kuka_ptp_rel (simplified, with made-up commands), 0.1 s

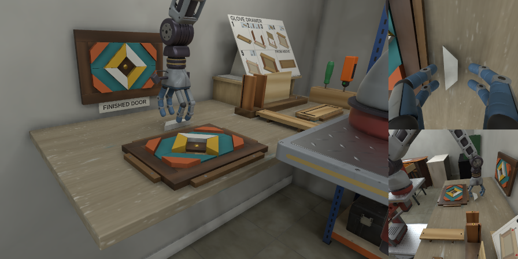R joints -5 49 100 0 30 0, 810 46 42, 1 0 -100, 100 8 1, 60, tips 18 -38 147, 18 38 147, -18 38 147, -18 -38 147. Torso joints 492. Camera 158 526 287, 71 -62 -34, -64 -76 4

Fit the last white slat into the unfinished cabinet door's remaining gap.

PTP_REL {A1 -0.09, A2 0.28, A3 0.18, A4 0.00, A5 -0.46, A6 0.09}
GRIP(52.6)
SET_thumb({thumb_x 0.0, thumb_y 2.6, thumb_z 0.0})
SET_index({index_x 0.0, index_y -2.7, index_z 0.0})
SET_middle({middle_x 0.0, middle_y -2.7, middle_z 0.0})
SET_ring({ring_x 0.0, ring_y 2.7, ring_z 0.0})
